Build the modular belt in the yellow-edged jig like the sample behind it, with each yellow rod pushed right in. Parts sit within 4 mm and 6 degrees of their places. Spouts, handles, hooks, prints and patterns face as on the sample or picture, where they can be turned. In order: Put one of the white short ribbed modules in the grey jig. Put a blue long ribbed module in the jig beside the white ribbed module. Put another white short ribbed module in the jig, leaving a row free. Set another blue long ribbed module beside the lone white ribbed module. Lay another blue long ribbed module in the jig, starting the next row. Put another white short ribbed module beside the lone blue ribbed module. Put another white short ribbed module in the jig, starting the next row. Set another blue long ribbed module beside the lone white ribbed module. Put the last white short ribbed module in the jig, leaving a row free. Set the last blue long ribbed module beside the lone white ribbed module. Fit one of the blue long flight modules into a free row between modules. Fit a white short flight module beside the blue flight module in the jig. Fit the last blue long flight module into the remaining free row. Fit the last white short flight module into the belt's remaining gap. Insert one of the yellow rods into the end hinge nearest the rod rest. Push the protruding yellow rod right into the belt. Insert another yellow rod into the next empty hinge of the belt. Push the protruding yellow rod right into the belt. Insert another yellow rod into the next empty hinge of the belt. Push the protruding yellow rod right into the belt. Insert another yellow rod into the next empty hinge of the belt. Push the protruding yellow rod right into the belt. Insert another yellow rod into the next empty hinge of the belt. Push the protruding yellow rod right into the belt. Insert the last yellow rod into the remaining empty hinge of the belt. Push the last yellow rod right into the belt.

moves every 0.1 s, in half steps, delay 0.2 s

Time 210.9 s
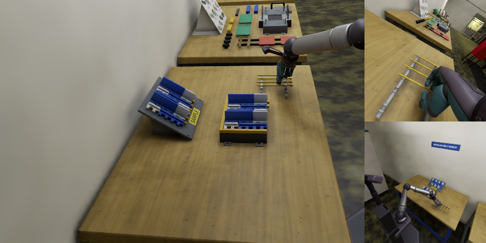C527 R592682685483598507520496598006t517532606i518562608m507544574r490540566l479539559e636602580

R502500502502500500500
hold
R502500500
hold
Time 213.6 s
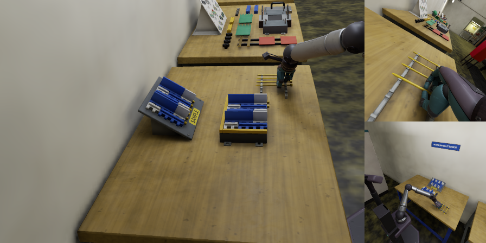C527 R593688688484598509520494598000t518535606i519553607m507544573r490540564l479539558e633605582

Rt500501498i500498498m500500498r500501498l500500498
Rt501503498i501496498m500500497r500500497
Rr500500497l501500497
R502498500m500500497r500500497l500500498
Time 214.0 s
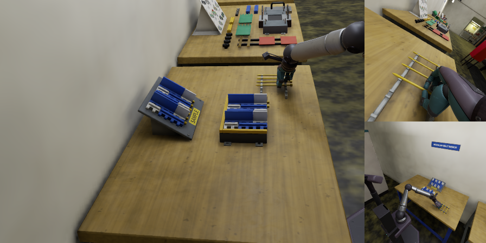C527 R593688688484598509520494598000t517535606i519552607m506543573r490540565l479539558e633605581

R502492500m500500497l500501498
R502484498t500503499r500501498l500501498
R508474487498500502500m500500498r500501498
R514470470496500501500
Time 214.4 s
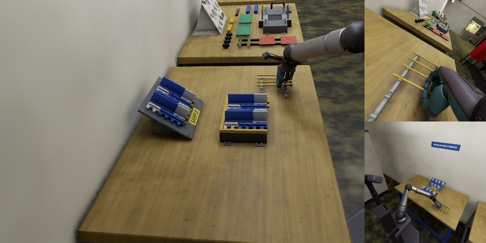C527 R593687688484598509520494598000t518536606i520551608m506544569r490541561l479540555e634604581

R525474445492500503500
R532480423490500503500
R535486404485500504500
R534490391483500504500
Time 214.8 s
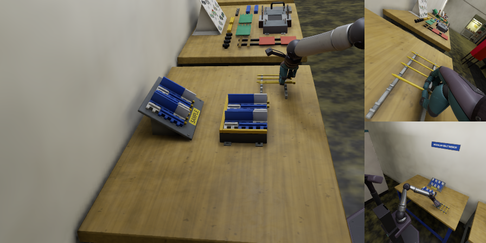C527 R597682679482598505520499598000t518536606i520551608m506544568r490541560l479540554e640599576

R531494383481500506500
R528496379481500506500
R522498378481500506500
R514500379481500504500
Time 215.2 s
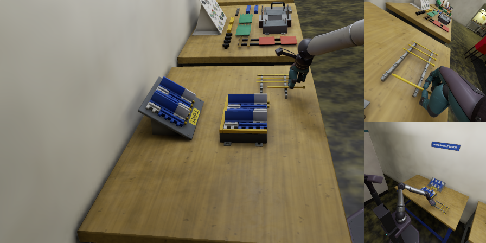C527 R602681659479598495520509598000t518536606i520551608m506544568r490541560l479540554e654591566

R508500378481500504500
R502500377481500504500
R496500378481500506500
R489502380481500506500e553496464
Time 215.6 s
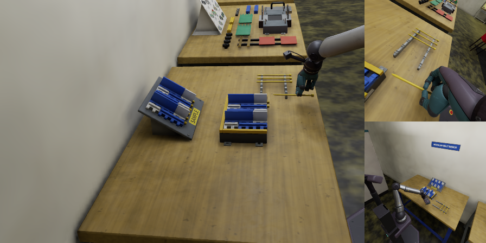C527 R603681637476596485520520596000t518536606i520551608m506544568r490541560l479540554e666588558

R483502385483500506500
R482504393483500504500
R482504417488498502500
R487504444490498503500
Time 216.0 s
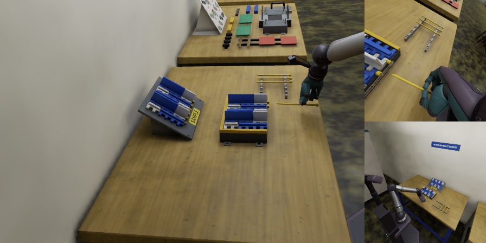C527 R601681615473593475519530593000t518536606i520551608m506544568r490541560l479540554e675588552

R494502471
hold
hold
hold
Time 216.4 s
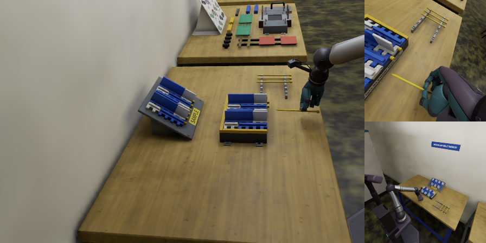C527 R599682607472592471518535592000t518536606i520551608m506544568r490541560l479540554e677588551

R485500506499502494500
R470500510497502490500
R464500512
R468500510499502496500
R475498507
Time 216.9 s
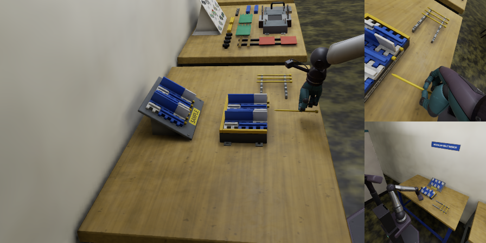C527 R596682608475592471520535592000t518536606i520551608m506544568r490541560l479540554e671590551

R477498507
R477500507
R477500507
hold
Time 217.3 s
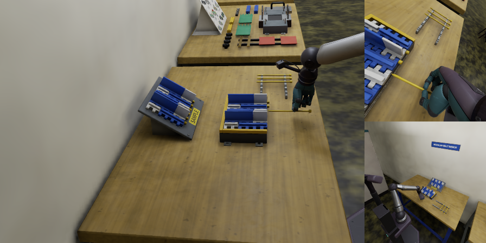C527 R591682609476593470521535591000t518536606i520551608m506544568r490541560l479540554e666591552

R492498503
R500498502
hold
hold
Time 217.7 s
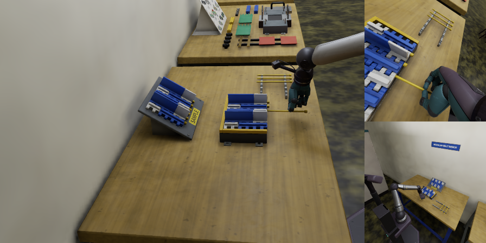C527 R588682610476593471521535591000t517536606i520552608m506544568r490541560l479540554e664592552

R496498503t502505498i501494495
R485498504t502510496i502490493m500501499l500500499
R467498508t502512494i502488491m500501498r500501498l500501498
R450500510m500500497
R435500516t502512494m500500497r500501498l500501498
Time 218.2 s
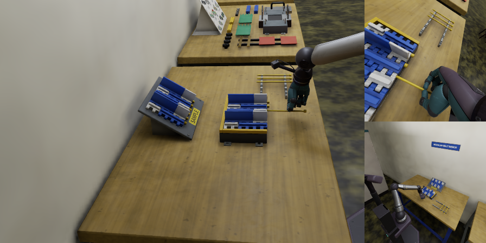C527 R587682610476593471521535591000t518536606i520551608m506544567r490541560l479540554e664593552

R427500517r499501498
R433498516m500501498
R448498511
R471498506
